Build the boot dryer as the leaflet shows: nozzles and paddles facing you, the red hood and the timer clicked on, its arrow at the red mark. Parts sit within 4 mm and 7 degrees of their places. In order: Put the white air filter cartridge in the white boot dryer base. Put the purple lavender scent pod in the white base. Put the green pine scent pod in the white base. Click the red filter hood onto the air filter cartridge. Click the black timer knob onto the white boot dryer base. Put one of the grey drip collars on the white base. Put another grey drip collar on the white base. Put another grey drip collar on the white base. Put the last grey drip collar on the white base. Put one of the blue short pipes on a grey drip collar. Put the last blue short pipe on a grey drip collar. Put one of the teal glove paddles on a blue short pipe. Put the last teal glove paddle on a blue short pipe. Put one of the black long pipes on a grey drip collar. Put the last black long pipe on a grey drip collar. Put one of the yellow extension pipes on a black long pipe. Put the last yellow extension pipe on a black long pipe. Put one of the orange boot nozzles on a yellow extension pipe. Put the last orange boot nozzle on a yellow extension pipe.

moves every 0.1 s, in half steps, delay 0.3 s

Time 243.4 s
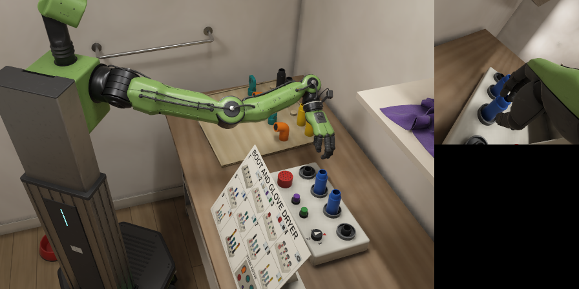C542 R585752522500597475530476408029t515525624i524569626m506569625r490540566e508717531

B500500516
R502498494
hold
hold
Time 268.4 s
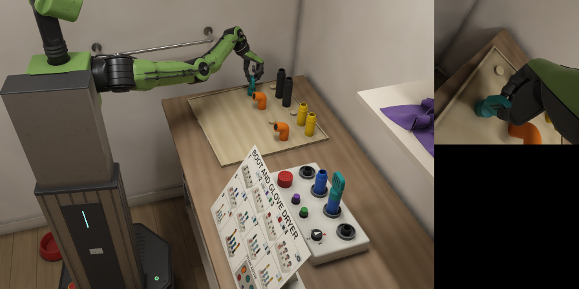C542 R537775664495596471595513529009t515533624i524558625m506556625r490541558e478728606

R500408500500496500500
R497402500500492500500r500501499
R496408499499488502500
R487418508499484504500
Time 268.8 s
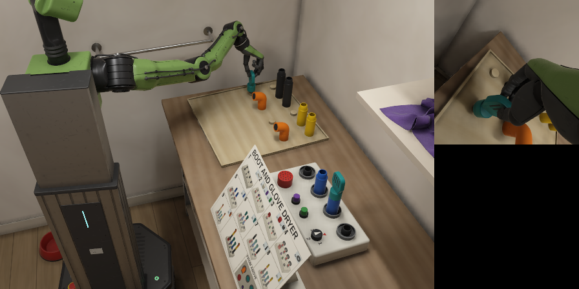C542 R537767664495596471595513529009t515533624i523558625m506556625r490542557e479726606

R471424518501480506500
R454426528501476508500
R444426535502474511500
R438424539504472511500
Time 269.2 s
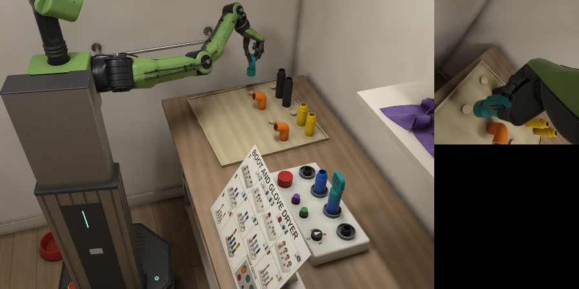C542 R535747665497596471592514537009t515533624i523558625m506556625r490543556e481719608

R437424538506470509500
R437426538504470508500
R437426538505468506500
R437428538506468505500
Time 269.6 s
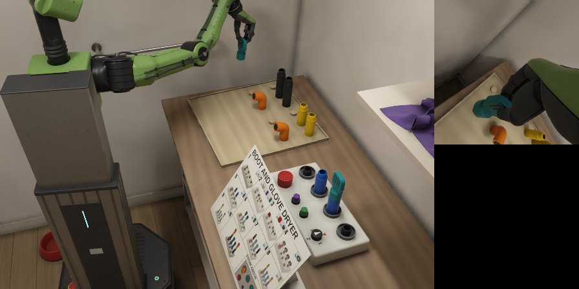C542 R524730672496596472581520555009t515533624i523558625m506556625r490543556e477712614

R438432539508470503500t501524491
R446442535508474503500
R456454529506478502500
R470470520504486501500
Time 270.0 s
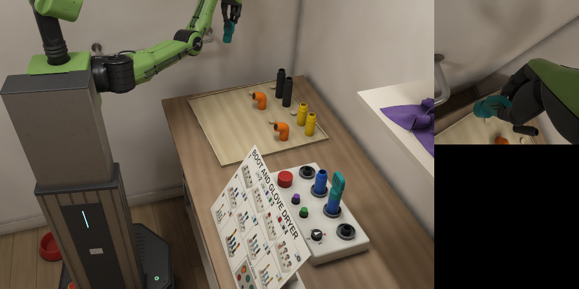C542 R510714680498597475565520574009t515533624i523558625m506556625r490543556e471704621

R487486510503494500500
hold
hold
hold
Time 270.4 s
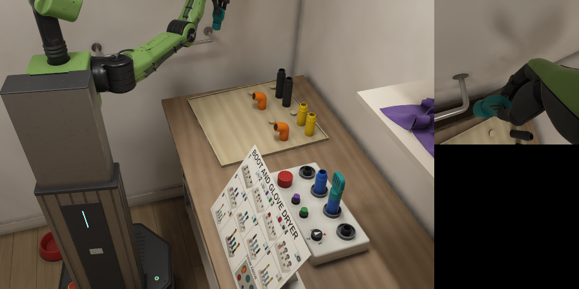C542 R501704687500598480551517584009t515533624i523558625m506556625r490543556e465698625

B500500498
B500500493
B500500485
B500500477
